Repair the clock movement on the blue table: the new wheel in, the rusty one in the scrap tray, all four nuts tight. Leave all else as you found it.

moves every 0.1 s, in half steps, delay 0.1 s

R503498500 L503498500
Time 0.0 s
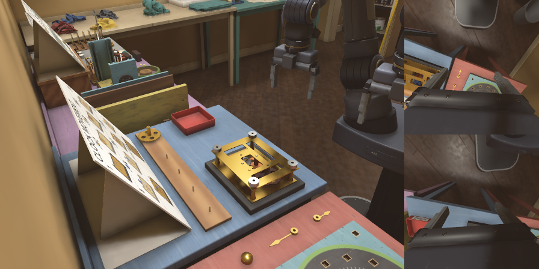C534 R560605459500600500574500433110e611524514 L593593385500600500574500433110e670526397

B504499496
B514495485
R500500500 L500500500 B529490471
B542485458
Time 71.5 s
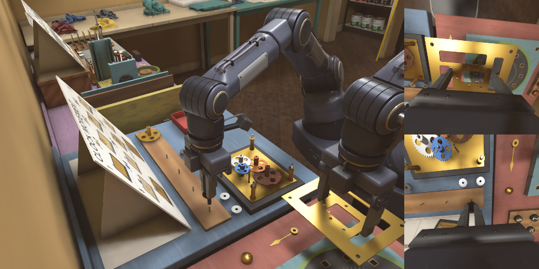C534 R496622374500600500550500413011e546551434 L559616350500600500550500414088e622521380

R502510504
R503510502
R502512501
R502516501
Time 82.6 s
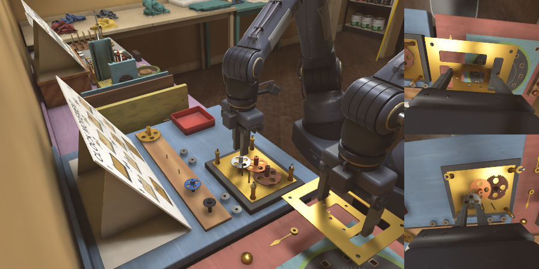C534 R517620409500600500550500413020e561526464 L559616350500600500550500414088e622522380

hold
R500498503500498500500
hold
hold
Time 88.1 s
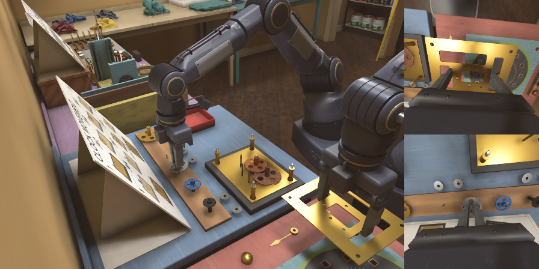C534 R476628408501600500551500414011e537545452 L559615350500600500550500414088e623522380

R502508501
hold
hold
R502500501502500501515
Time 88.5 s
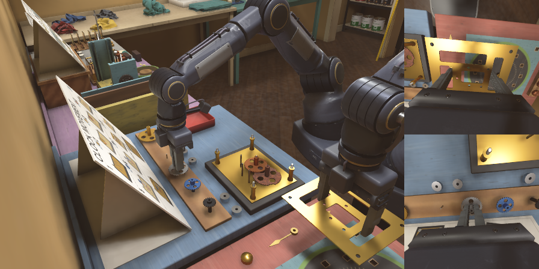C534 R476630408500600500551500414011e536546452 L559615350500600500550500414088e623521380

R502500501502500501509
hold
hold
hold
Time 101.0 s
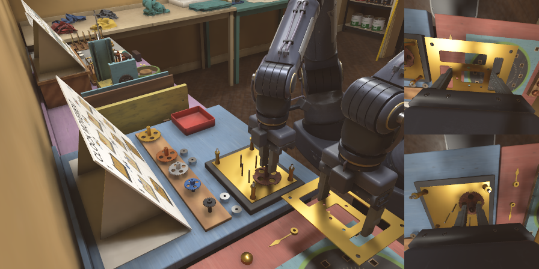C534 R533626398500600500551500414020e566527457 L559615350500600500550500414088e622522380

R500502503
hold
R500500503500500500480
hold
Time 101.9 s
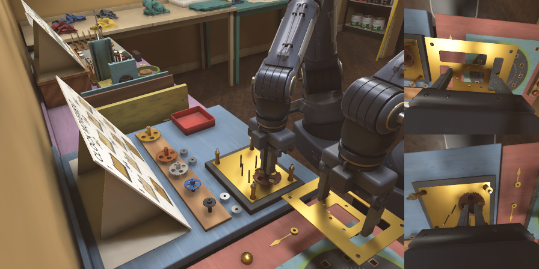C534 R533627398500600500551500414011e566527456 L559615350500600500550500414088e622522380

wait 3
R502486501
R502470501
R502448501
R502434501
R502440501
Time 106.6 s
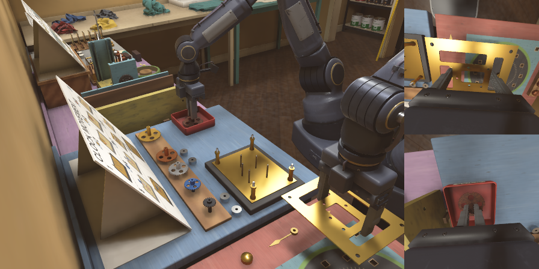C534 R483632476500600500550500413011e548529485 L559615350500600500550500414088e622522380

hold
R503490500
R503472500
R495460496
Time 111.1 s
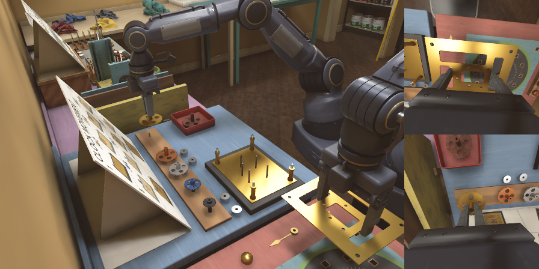C534 R454614451500600500550500413011e531544469 L559615350500600500550500414088e623522380

R613498427
R616496424
R616498424
R614498425
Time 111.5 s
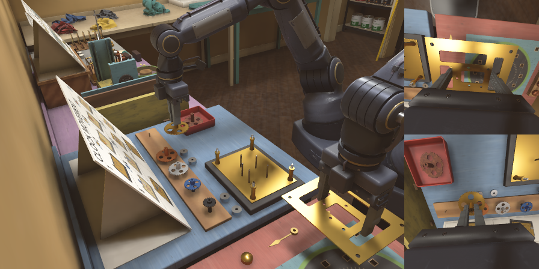C534 R477614436499600500550500413011e546533467 L559615350500600500550500414088e622521380

R616498424
R617496422
R617498422
R614498425e549488477
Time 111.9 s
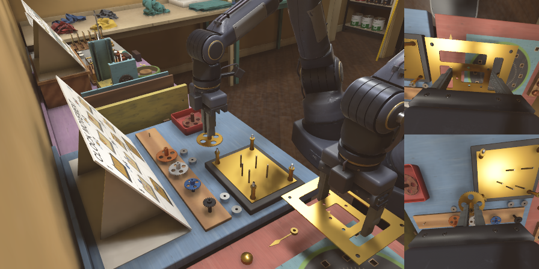C534 R500614420499600500550500413011e558527466 L559615350500600500550500414088e622521380

R614498425
R604498432
R591498440
R564498460
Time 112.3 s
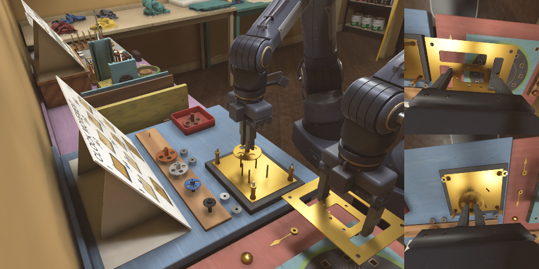C534 R523614404499600500550500413011e568524462 L559615350500600500550500414088e622522380

R541498475
R520498490
hold
R502498501
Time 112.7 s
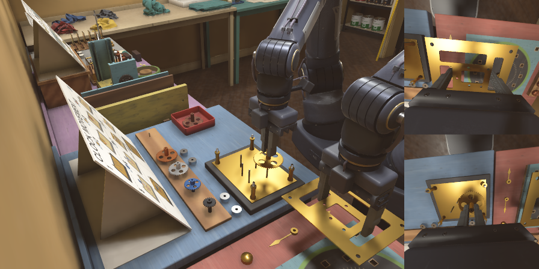C534 R533614398500600500550500413011e571524460 L559615350500600500550500414088e622522380

hold
hold
R499504502
R499510502
R499514502
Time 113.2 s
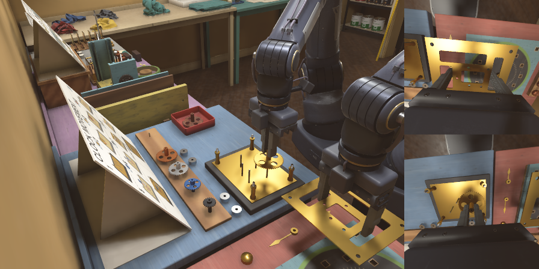C534 R533614398500600500550500413011e571524459 L559615350500600500550500414088e622522380

R502514501
R502516501
R502514501
R500514503
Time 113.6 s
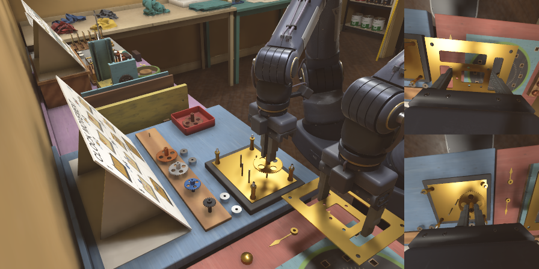C534 R533618398500600500550500413011e570525458 L559615350500600500550500414088e622522380

R500510503
R502506501
hold
hold
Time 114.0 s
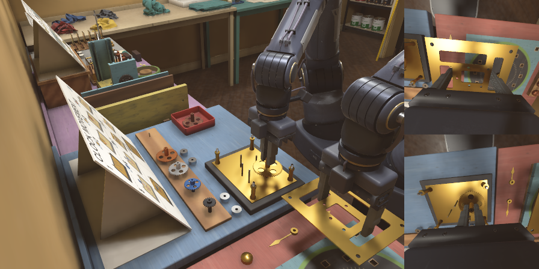C534 R533620398500600500550500413011e570525457 L559615350500600500550500414088e622522380

hold
R502506501
R502514501
R502522501
R500526503
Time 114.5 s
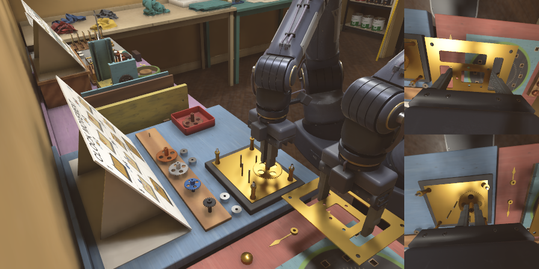C534 R533622398500600500550500413011e570526456 L559615350500600500550500414088e622522380

R500524503
R502518501
R502510501
R502506501500500500514
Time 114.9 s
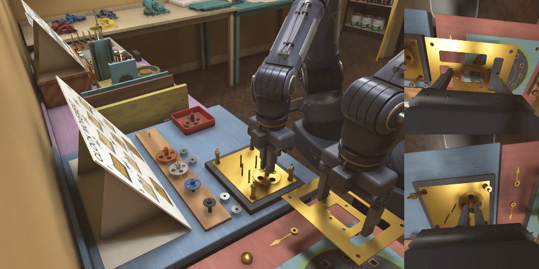C534 R533627398500600500550500413011e569527454 L559615350500600500550500414088e622522380

R500502503500500500509
hold
hold
hold
hold
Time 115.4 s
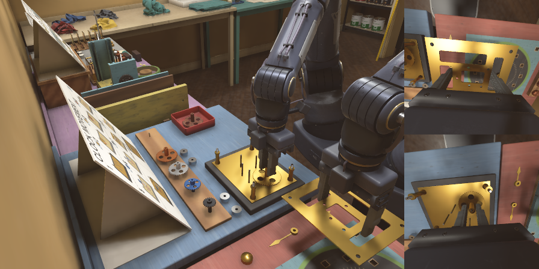C534 R533628398500600500550500413020e569527454 L559615350500600500550500414088e622522380

hold
hold
R502480501
R502464501
R502456501
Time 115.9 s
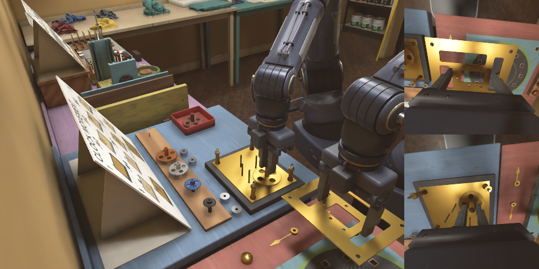C534 R533625398500600500550500413020e569527454 L559615350500600500550500414088e622522380

R499460502
R488476506
R472490514
R444498526
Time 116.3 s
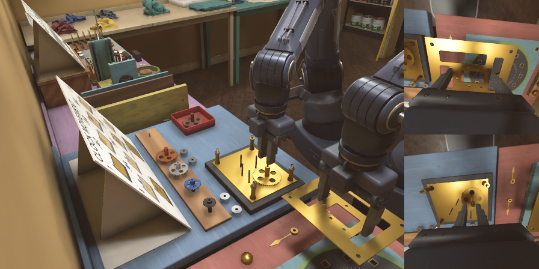C534 R531619398500600500550500413020e570525457 L559615350500600500550500414088e622522380

R418500537
R394500546
R382498552
R374498557
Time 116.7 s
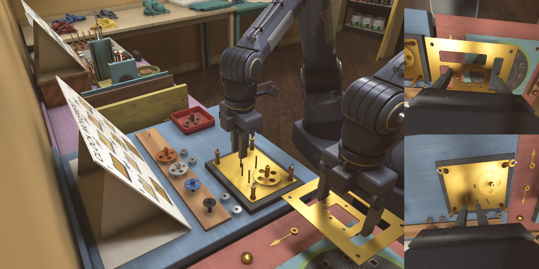C534 R513619406500600500550500413020e562527459 L559615350500600500550500414088e622522380

R374500557
R373500555
R377500553e435542490
R386506550
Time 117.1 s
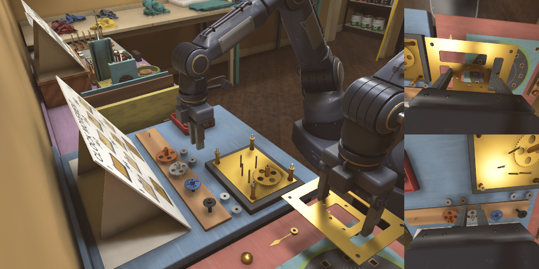C534 R486619417500600500550500413020e549533459 L559615350500600500550500414088e623522380

R404516543
R434520529
R460518518
R481510509
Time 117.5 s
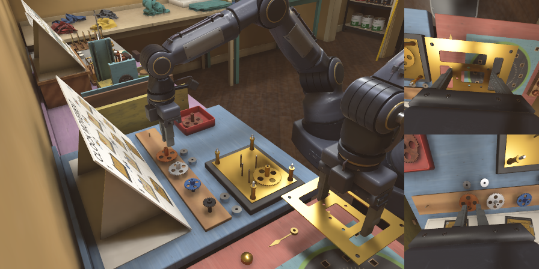C534 R468622425500600500550500413020e537542458 L559615350500600500550500414088e623521380

hold
hold
hold
R502506501
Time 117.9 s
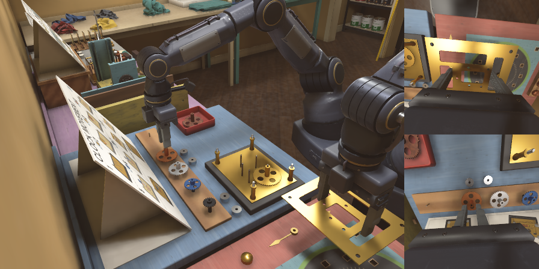C534 R466623425500600500550500413020e535544458 L559615350500600500550500414088e623521380

R502516501
R502524501
R502526501
R502522501
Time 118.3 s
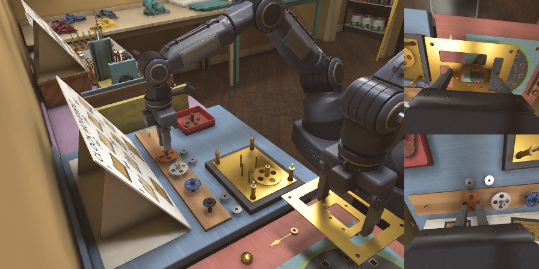C534 R466627425500600500550500413020e535545457 L559615350500600500550500414088e623521380

R502516501
hold
hold
hold
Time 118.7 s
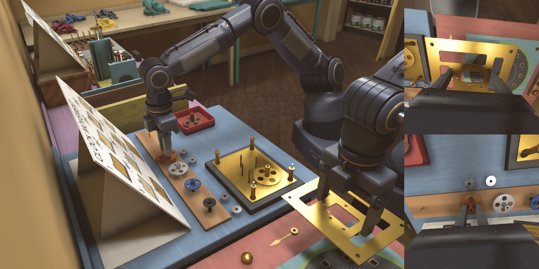C534 R466630425500600500550500413020e534546457 L559615350500600500550500414088e623521380

R502498501500498500480
R502500501
hold
hold
hold
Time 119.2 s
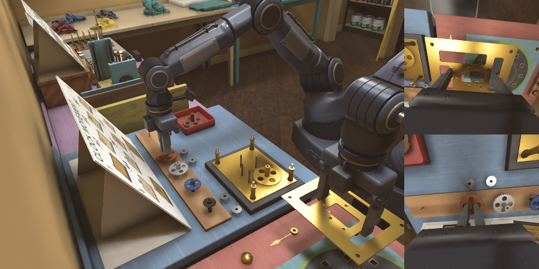C534 R466630425500600500551500414011e534546457 L559615350500600500550500414088e623521380

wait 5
R503484500
R503466500
R502440501
R504426501
R514432498
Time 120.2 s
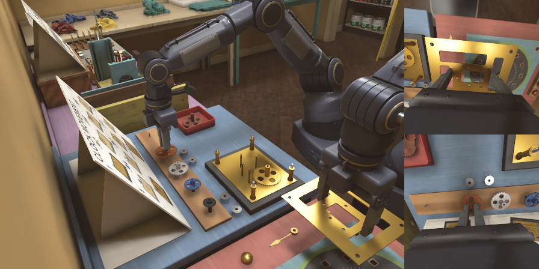C534 R466624425500600500551500414011e535544458 L559615350500600500550500414088e623521380

R528452493
R553474485
R578492478
R599498473
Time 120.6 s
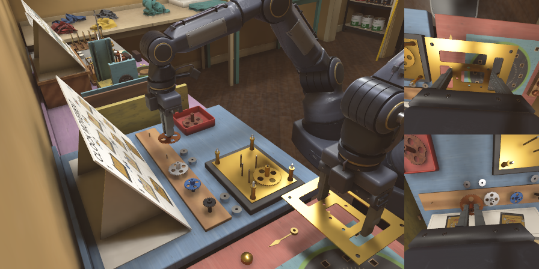C534 R472614424500600500551500414011e540539459 L559615350500600500550500414088e623521380

R614498470
R619496466
R618498465
R619498466
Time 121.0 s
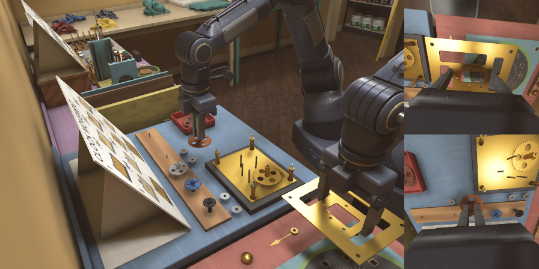C534 R494614417500600500551500414011e553530462 L559615350500600500550500414088e622521380

R617498469e557476507
R606498471500500500500
R591498475
R565498483
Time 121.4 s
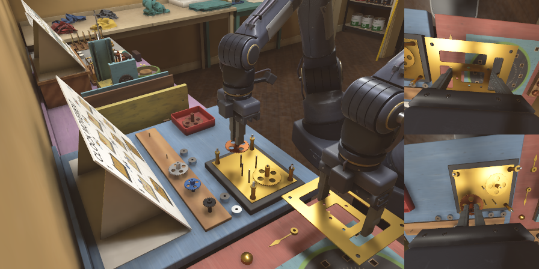C534 R518614410499600500551500414011e565524465 L559615350500600500550500414088e622521380

R539498491
R518498496
R508498499
hold
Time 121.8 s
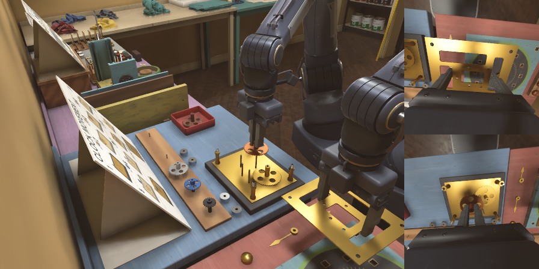C534 R527614407500600500551500414011e569523466 L559615350500600500550500414088e622521380

hold
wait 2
R502504501
R502510501
R500514503
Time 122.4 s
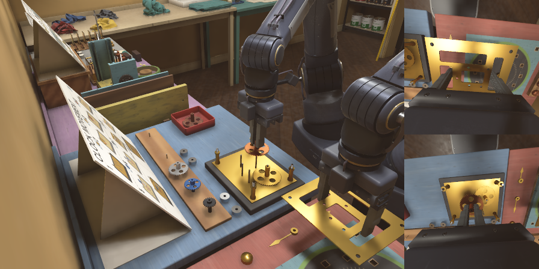C534 R527614407500600500551500414011e569523466 L559615350500600500550500414088e622521380

R500514503
R503514502
R502514501
R502514501
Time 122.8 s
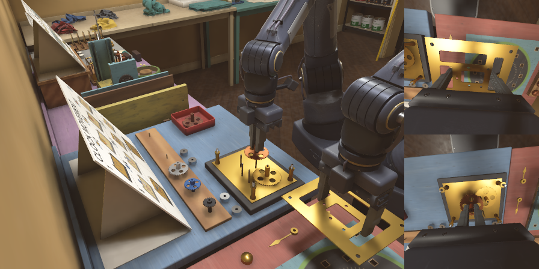C534 R527617407500600500551500414011e568523464 L559615350500600500550500414088e622521380

R502512501
hold
hold
hold
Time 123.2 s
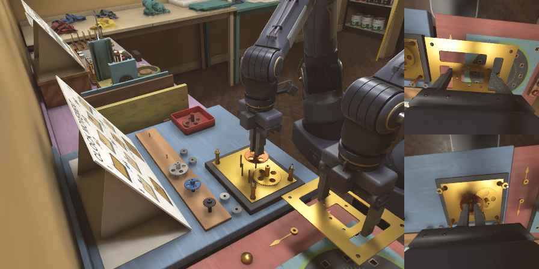C534 R527620407500600500551500414011e568524463 L559615350500600500550500414088e622521380

R500506503
R500514503
R502522501
R502526501
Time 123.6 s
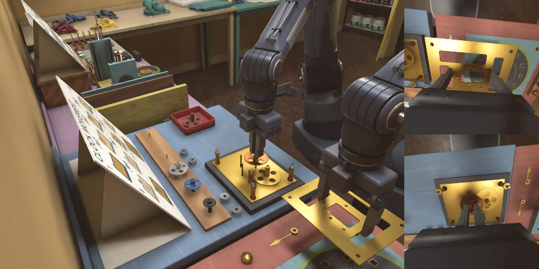C534 R527622408500600500551500414011e568524463 L559615350500600500550500414088e622521380

R502524501
R502520501
R502510501
R502504501500500500515
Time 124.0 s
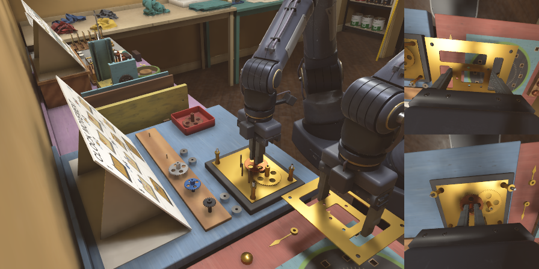C534 R527627407500600500551500414011e567525460 L559615350500600500550500414088e622521380

R500500503500500500509
hold
hold
hold
